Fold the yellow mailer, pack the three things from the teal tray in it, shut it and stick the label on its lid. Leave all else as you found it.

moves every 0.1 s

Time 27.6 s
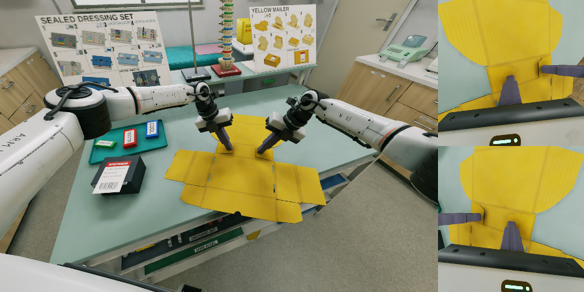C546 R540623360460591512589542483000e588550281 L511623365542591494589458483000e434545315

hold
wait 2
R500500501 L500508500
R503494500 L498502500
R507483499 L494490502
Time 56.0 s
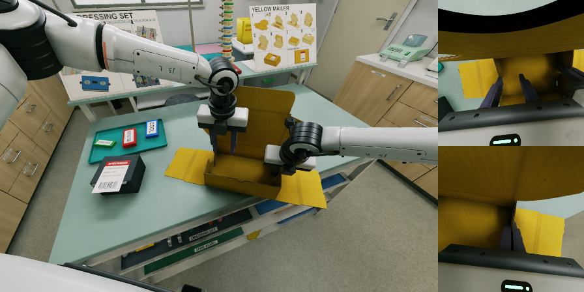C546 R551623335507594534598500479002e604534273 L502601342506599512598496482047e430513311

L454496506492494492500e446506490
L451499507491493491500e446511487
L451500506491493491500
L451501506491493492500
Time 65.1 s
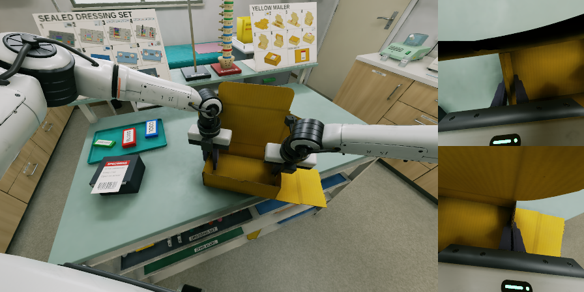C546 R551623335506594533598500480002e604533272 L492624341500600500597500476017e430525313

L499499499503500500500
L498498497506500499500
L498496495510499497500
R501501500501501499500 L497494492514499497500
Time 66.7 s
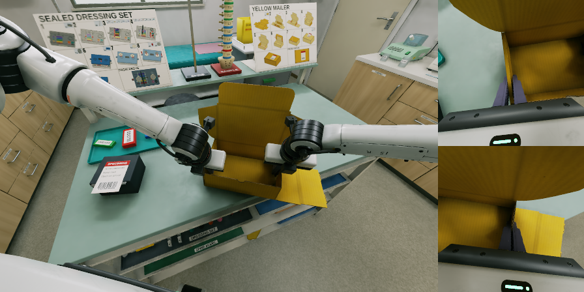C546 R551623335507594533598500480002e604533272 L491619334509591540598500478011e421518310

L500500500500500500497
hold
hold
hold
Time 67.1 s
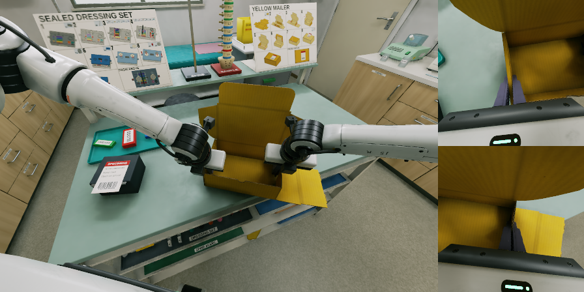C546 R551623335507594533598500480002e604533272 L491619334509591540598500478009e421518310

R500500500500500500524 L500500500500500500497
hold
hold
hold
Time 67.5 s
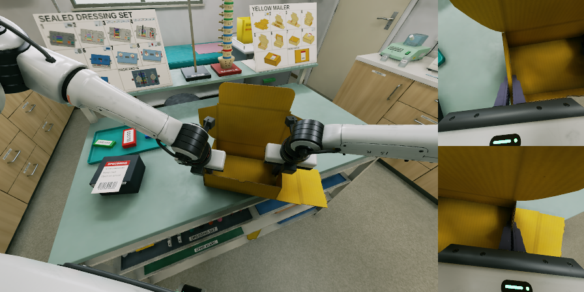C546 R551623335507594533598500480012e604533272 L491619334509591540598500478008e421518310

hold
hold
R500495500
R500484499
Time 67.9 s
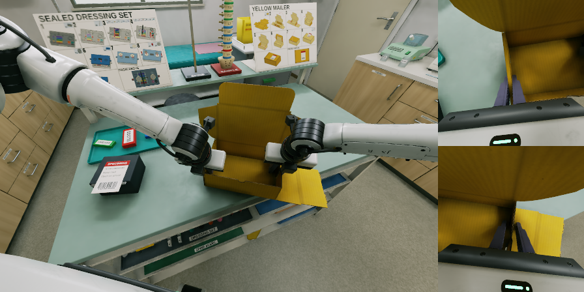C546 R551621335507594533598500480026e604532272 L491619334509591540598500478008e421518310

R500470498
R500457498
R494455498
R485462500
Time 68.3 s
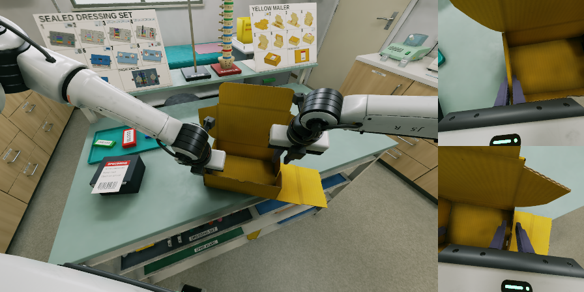C546 R549603334507594534598500480026e605524270 L490619335509591540598500478008e421518310

R471473503500500500496
R458484505
R452493508498499504500
R453498511494499511496
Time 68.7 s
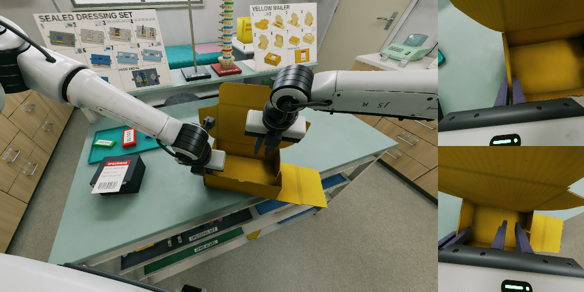C546 R531597337502595531598504480018e594521277 L491619334509591540598500478008e421518310

R456500514492499517500
R457502516491498520496
R457503516491498521500e487522509
R457504515492498519496
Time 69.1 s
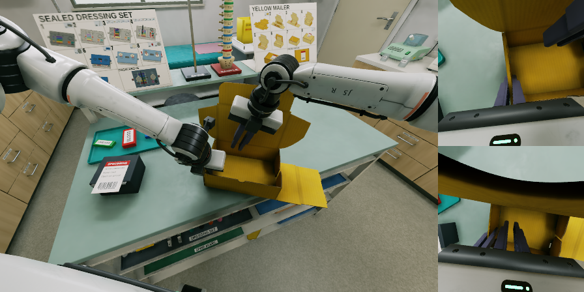C546 R512598343474595517593529480010e587529282 L491619334509591540598500478008e421518310

R457505514495498514500
R458508511498499507497
R467510507
R481510504500501500497
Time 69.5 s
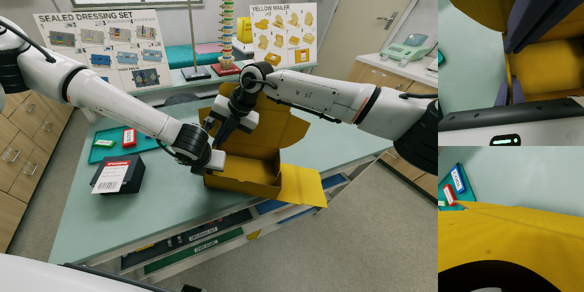C546 R496602348465593513591537480000e574536286 L491619334509591540598500478008e421518310

R492508503
R498503501501500500500
R500501500
hold
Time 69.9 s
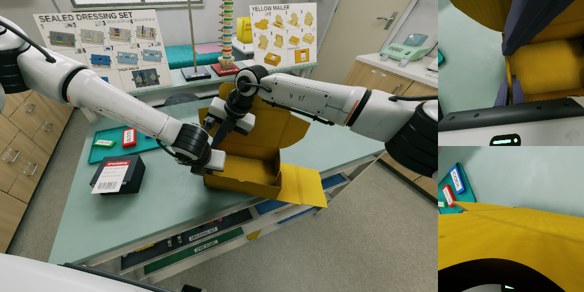C546 R494603348465593513591537480000e572537287 L490619334509591540598500478008e421518310

hold
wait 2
R500498499 L500499499
R500498498 L500498499
hold
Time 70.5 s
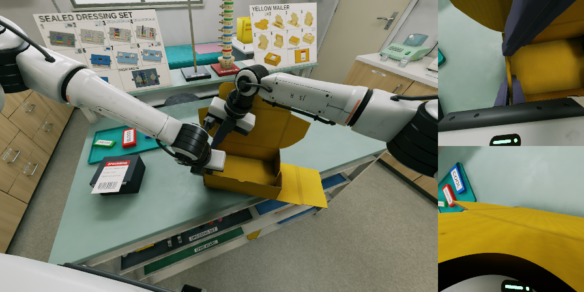C546 R494603348465593513591537480000e572537287 L490619334509591540598500478008e421518310

hold
hold
R500503500 L500500500
R500507499 L500501500
R500511499 L500504500
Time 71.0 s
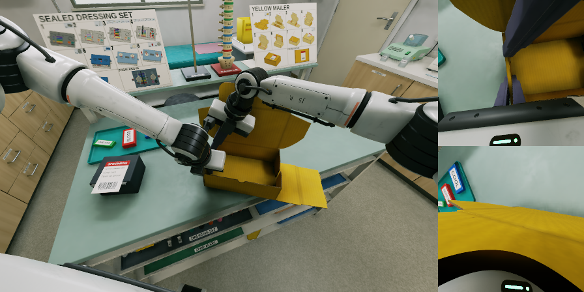C546 R494605347465593514591537480000e573537287 L490619334509591540598500478008e421518310

R500512500 L500506499
R500513500 L500508499
R500516500 L500510499
R500517500
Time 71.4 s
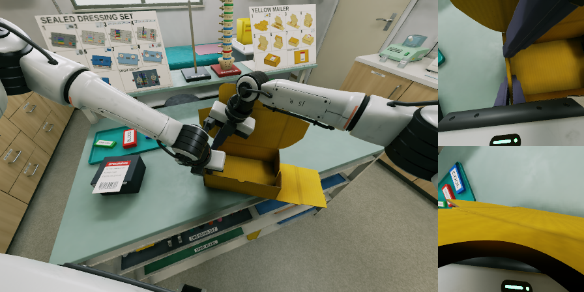C546 R494605348464592514590539480000e573539288 L490620335509591540598500478009e421519311

L500511499
R500517499
hold
hold
hold
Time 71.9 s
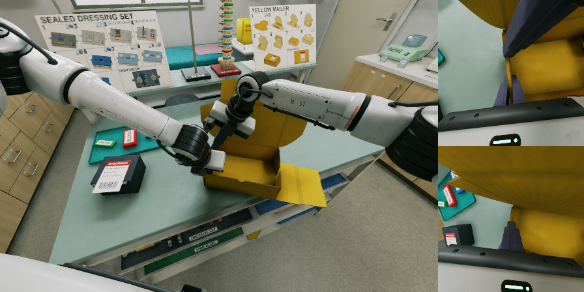C546 R494605348463592515590539480000e573539287 L490620335509591540598500478008e421519311

L500511498499500500500
hold
hold
hold
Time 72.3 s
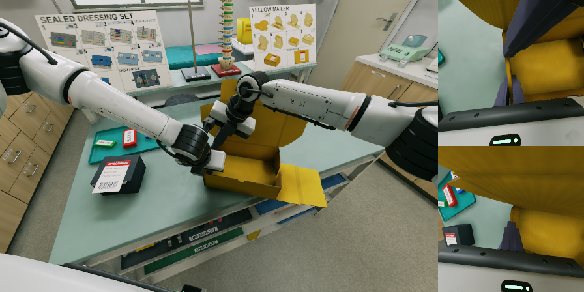C546 R494605348463592514590539480000e573539287 L490620335509591540598500478008e421519311

R500516499499500498540
R501508498499500498540
R504498496499500498540
R511485492499499499536
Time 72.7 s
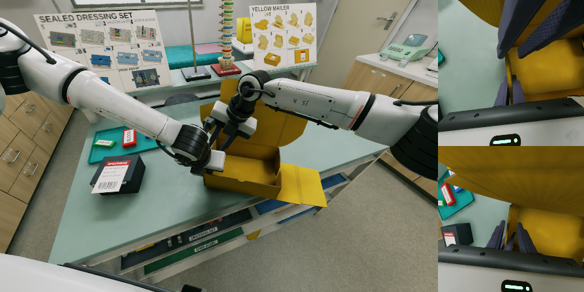C546 R496604346464592513590538480044e575538287 L491620335509591540598500478008e421518310

R528479489500500499500
R545485485
R555494483e551494478
R558498482e551496473
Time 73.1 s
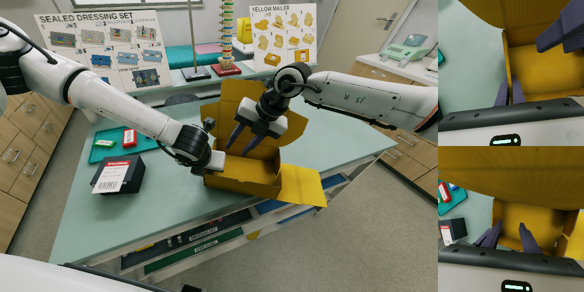C546 R516599339465592514590538480047e592534280 L491620335509591540598500478008e421519310

R559498481e547497470
R559499481498500500500
R558500481497502500500
R556501483496504499500
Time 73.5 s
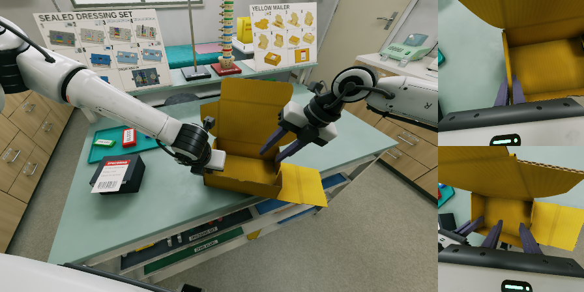C546 R542597330465593513590537477047e612533266 L491619335509591541598500478008e421518310

R553502484495507499500
R552503485494508499500
R552503484493509498500e519497473
R551503484493509498500e517496473
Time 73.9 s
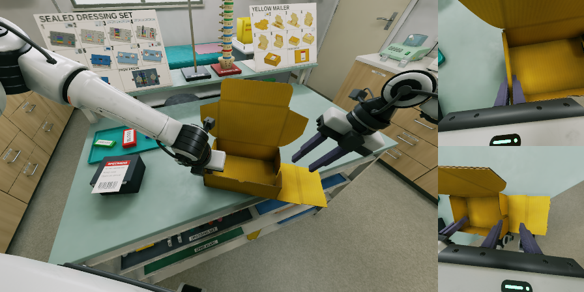C546 R565598323468594510587533463047e622534252 L491620335509591541598500478008e421519310

R551504485494509499500
R550509486495509502500 L500511498499500499500
R548514488496509505500 L500510498499500498500
R546518489497509508500 L499510498498500496500
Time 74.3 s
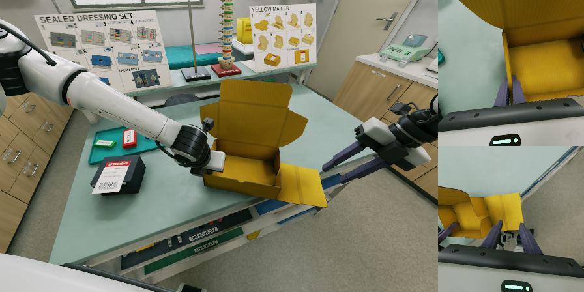C546 R586603316464593508579535449047e629536240 L490620335510591540598499479008e420519310

R543521491498508510500 L499510498498500493500e480515497
R532525494498507508500e504510486 L499510498497500492500e475519496
R517529497499505506500e501508494 L499510499497501492500e476518495
R499530501 L500510498497500493500
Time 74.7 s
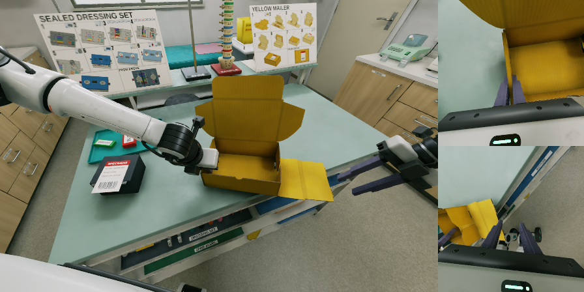C546 R598613314454588510569543442047e631541233 L490619335520590538597487478008e411523308

R487530503 L500510498498500495500
R483517505
R485502504 L500510498499500501500
R488490504 L501510498500500504500
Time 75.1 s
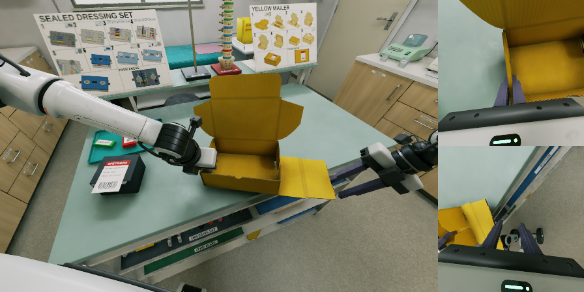C546 R592618315455589511569542442047e630543235 L490619335521590538597487478008e409524308

R489484504501498500500 L501510498500500506500
R485482505502495500500 L501511498500500507500
R481482506503492499500 L501511498500500507500
R477480508505490499500 L500511498500500505500
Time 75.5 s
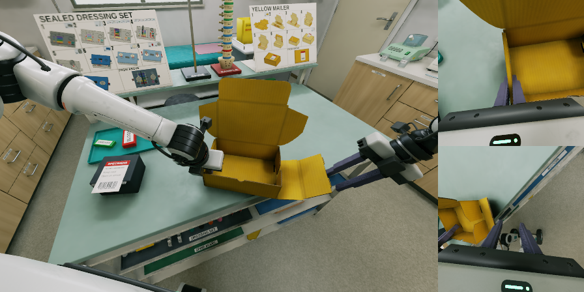C546 R585610317455588510574544449047e630541237 L490619335511591540598498478008e417522310

R473477510506487499500 L500511498499500503500
R467479512507485498500 L499511499499500502500
R464484513508485498500e492494519
R463492513507486499500e491496519
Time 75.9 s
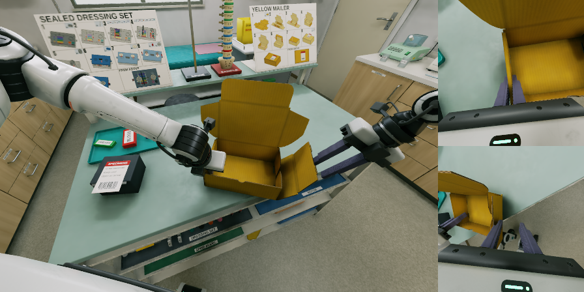C546 R571602322455588511584547472047e627539243 L491620335509591541598500478008e419522311

R464499512505489499500e489497522
R464503510503493499500
R465503509
R468503508
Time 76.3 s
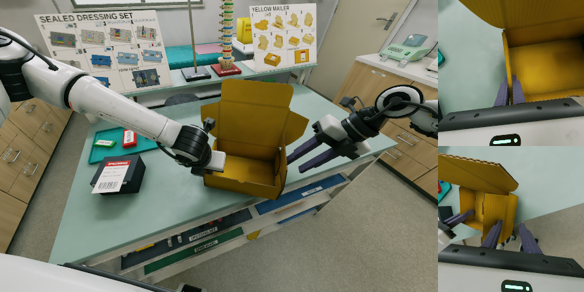C546 R556603326455589510587546481047e622538253 L491620335509591541598500478008e419522311

R473503507500500500495
R476508506500500498500
R479514506499500494500
R487519504496500486500
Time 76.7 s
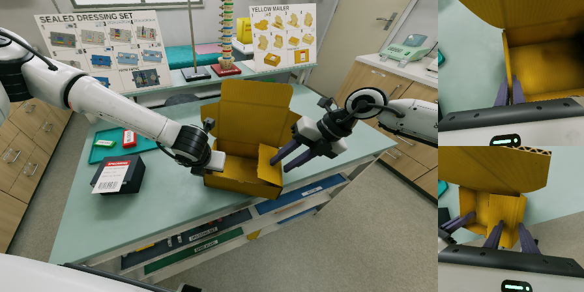C546 R547607328462592509590539480042e617538260 L491620335509591541598500478008e419522311

R495521502494500478500
R499520501494500472500
R503519501494500470500e453484536
R507519500494501471500e451489532
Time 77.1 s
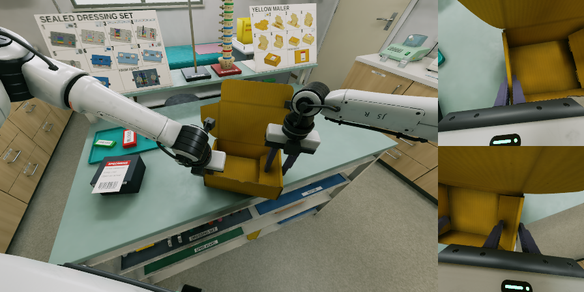C546 R546614328501600500598499479042e601532275 L491620335509591541598500478008e420522311

R508520500494501473500e452497526
R507518500496500481500e463501518
R506513500498500489476e481503508
R505508500
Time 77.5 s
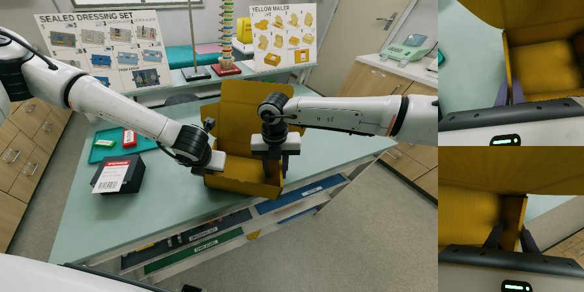C546 R549619328525597495594474479043e585532283 L491620335509591541598500478008e419522311

R504505500
R506502500
R508501499
R509502499
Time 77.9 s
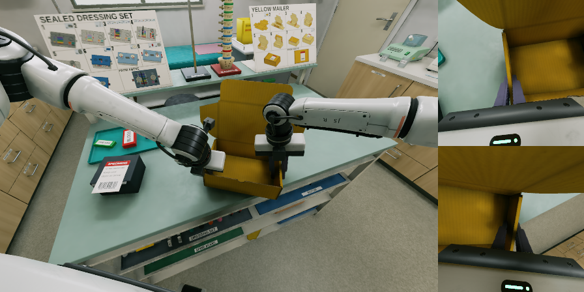C546 R550619328523597495595477479021e588532282 L490620335509591541598500478008e419522311

R507503499499500497500
R508503498
R509503499
hold
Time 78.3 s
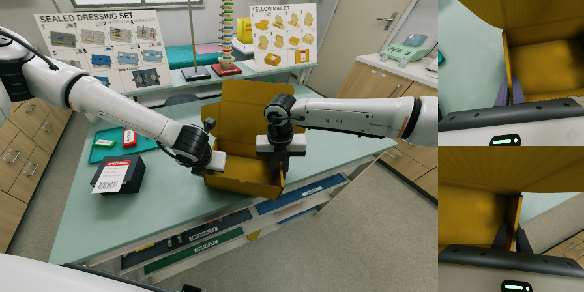C546 R551619327523597496595476479021e589532282 L491620335509591541598500478008e420522311

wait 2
R507504500
R506506500
R504507500499500500500
R502508501500500503500
R500506501501500509500 L498510499
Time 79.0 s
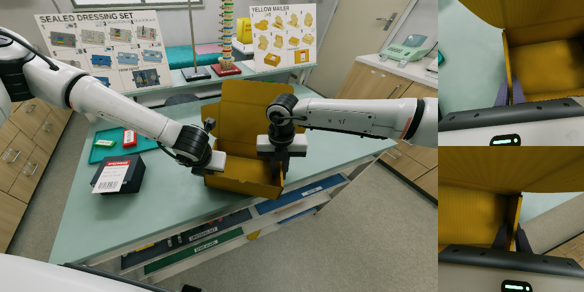C546 R551620328520598496596480479020e590532281 L491620335509591541598500478008e420522311

R498503501502500514490
R497501502503500513481
R496500502502500510500
R497503501501500506500
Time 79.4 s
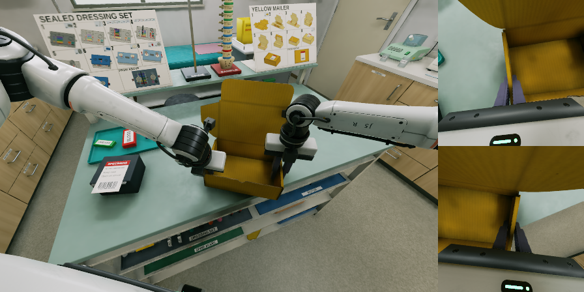C546 R550620328502600500598498479009e599534276 L491620335509591541598500478008e419522311

R499506501
R499508501
R499509501
R499510501
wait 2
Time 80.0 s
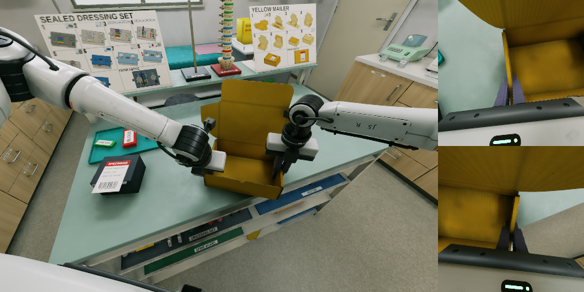C546 R550620328500600500598500478008e600535276 L491620335509591541598500478008e420522311

R499510501500500500513 L498510499499500500513
hold
hold
hold
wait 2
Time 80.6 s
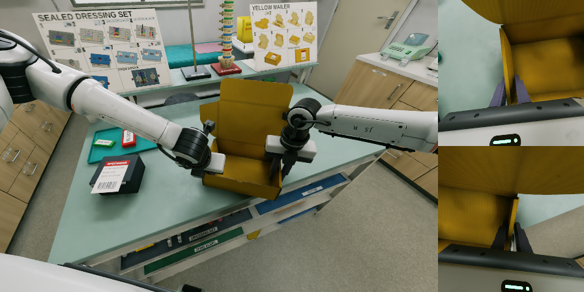C546 R549623327500600500598500478021e600536275 L490622334509591540598500478022e420522310

hold
hold
hold
R501499500500500499500 L499500500500500501500
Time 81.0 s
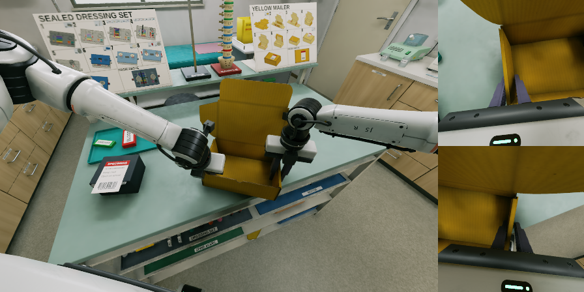C546 R549623327500600500598500478022e600536275 L490622334509591540598500478022e419523311

R502499499499500497500 L497500501500500503500
R503498499499501496500 L495499502501500504500
R504498499499501495500 L494499502501501505500
R503498499499500495500 L495499501501501505500
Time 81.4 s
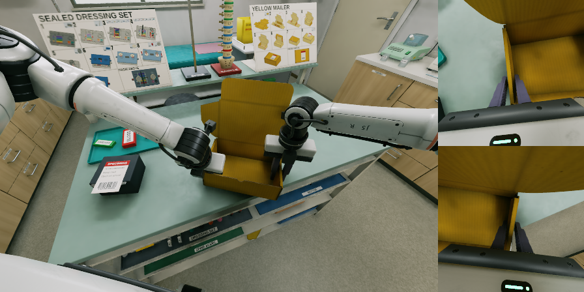C546 R550622327505600499597495477022e598535276 L489622334505591541597505477022e421522311

R504498498499500495500 L494499502501500505500
R504500499499501495500 L494500502501500505500
R504502499499501496500 L494502501501500504500
R505505499 L495505501
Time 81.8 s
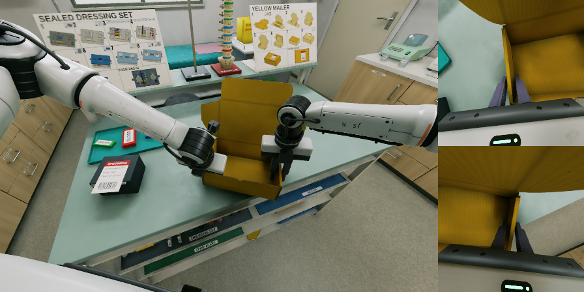C546 R550621327510599498597489477023e595534278 L488621335500591542597510476023e424521311

R505507499 L495508500
R505508499 L495508500
R505508499 L495508501
R506509499 L495509501
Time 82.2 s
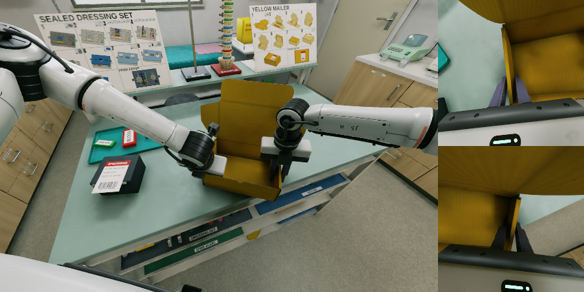C546 R550623327510599498597490477022e595535279 L488623335501591543597510477022e424522312

R506509499 L495510501
hold
L494510501
hold
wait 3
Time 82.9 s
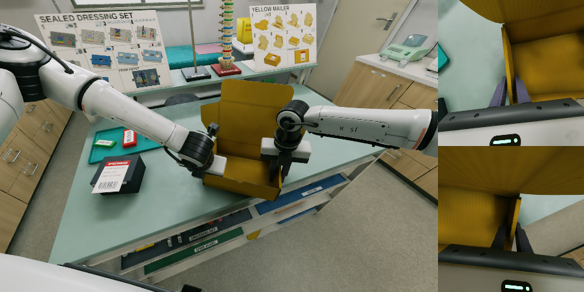C546 R550624327510599498597490477022e595535279 L488623335501590543597510477022e424522312

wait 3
L496507500
R506507499 L497504499
R506509499 L499499497500500503500
R506510499499501498500 L500494496
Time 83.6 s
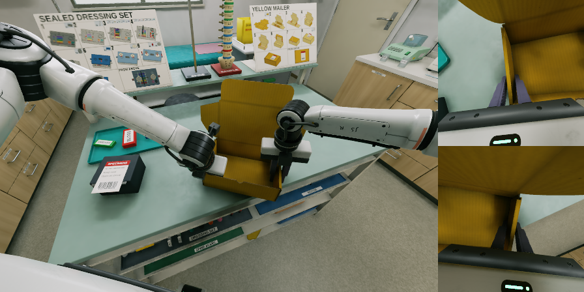C546 R550624327510599498597490477022e595535278 L488622335500590543597511477022e425522312

R506511499 L501491495
L501491495499501501500
R505511499 L500494494
L499496494
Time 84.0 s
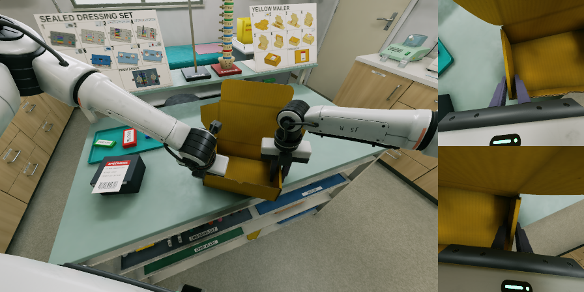C546 R550624327510599498597490477022e595536279 L488619332499591542596512476022e425519312

R506511499 L498498495500500500500
R507511499 L496499497
R508511498 L494500500
R509511498 L492501501
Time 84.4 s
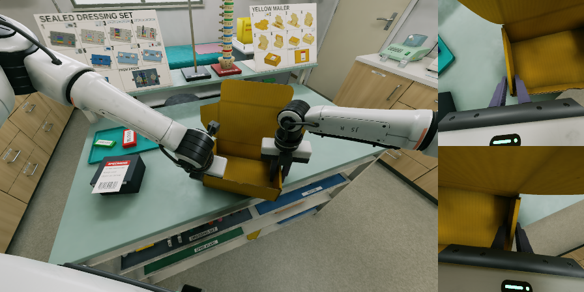C546 R550624327509600498597490477022e596536278 L487618331500591542596511476022e423519311

R510511498 L492503502
R511511498 L491505503
L491509504
L492513504
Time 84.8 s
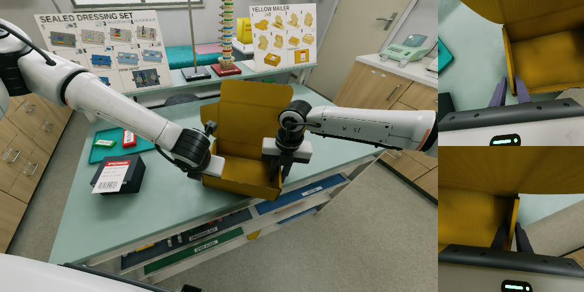C546 R550624327508600498597492477023e596536278 L487618331502591542596509475023e421519311

L492516505
L491518505
L491519505
L491519504
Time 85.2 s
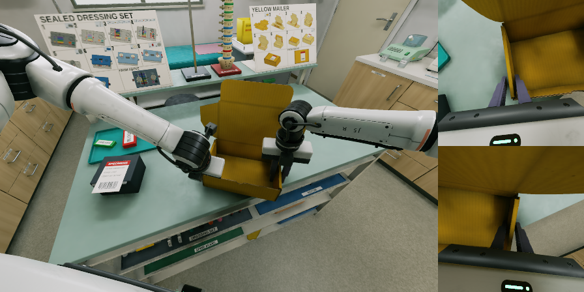C546 R550624327508600498597492477023e596536278 L488621332503591542596508475023e421522312

L491518504
L490515503
L490513503
hold
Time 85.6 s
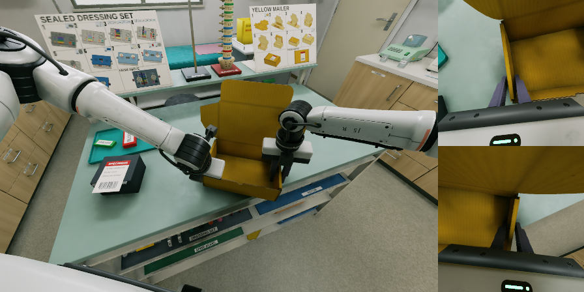C546 R551624327508600499597492477023e596536278 L488623333503591542596508475023e422523312

hold
hold
hold
R508512498 L493509502500499505515
R506513499 L495506501500499505535
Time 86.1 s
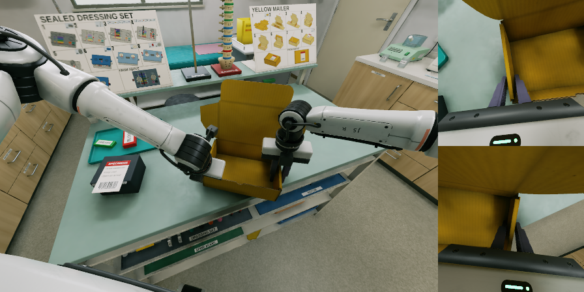C546 R550624327509600498597491477022e596536278 L488623333502591542596510475024e423523312

R505514499 L496501502
R504514499499501496500 L502498501501502503540e508494501
R502515499 L503498504502506504521
L498498507503510505516
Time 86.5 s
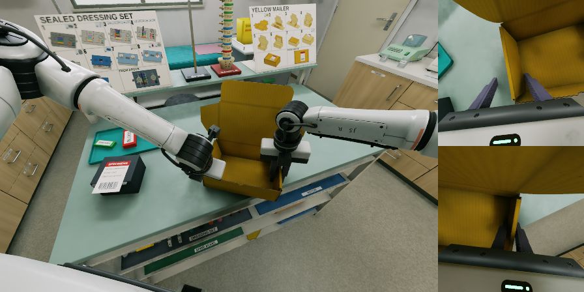C546 R550625327511599498597489476021e595536279 L486621334499590544594515470086e424521312

L495495511504514507500
L496494513505517509500e495500498
L498492515507520511503e497501499
L500491516507522513500e503494499
